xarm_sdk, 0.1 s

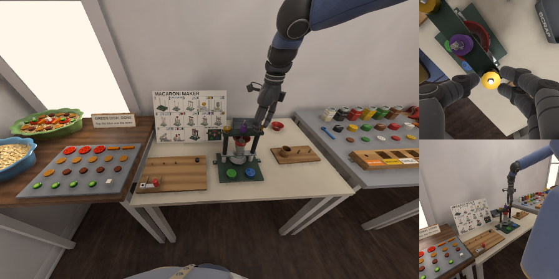R 636 -135 241, 1 0 -100, 87 -50 0, 30, tips 0 -27 176, 15 26 178, -15 25 178. Head 8 42. Camera 138 7 588, 74 10 -67, 14 -99 0
arm.set_servo_cartesian([636.5, -134.9, 241.0, 179.8, -0.3, 60.1])
arm.set_gripper_position(166)
arm.move_thumb(0.0, -26.7, 176.3)
arm.move_index(15.2, 25.8, 178.1)
arm.move_middle(-15.2, 25.3, 178.1)
head.move(7.9, 41.8)

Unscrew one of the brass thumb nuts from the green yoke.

arm.set_servo_cartesian([637.2, -134.1, 243.7, 179.9, -0.3, 37.1])
arm.set_gripper_position(176)
arm.move_thumb(0.0, -26.9, 176.3)
arm.move_index(15.2, 26.0, 178.0)
arm.move_middle(-15.2, 26.4, 178.0)
